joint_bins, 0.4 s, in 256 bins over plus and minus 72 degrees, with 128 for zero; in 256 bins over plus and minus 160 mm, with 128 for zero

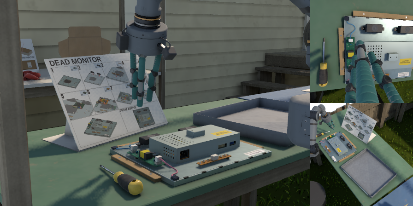R joints 23 -72 35 88 -39 60 -1, 565 210 178, 31 -11 -95, 68 -66 30, 30. Torso joints 815. Base. Camera -252 756 362, 79 -57 -20, -59 -81 0

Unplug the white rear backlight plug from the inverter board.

139 122 133 127 141 112 188 59 128 128 128 128
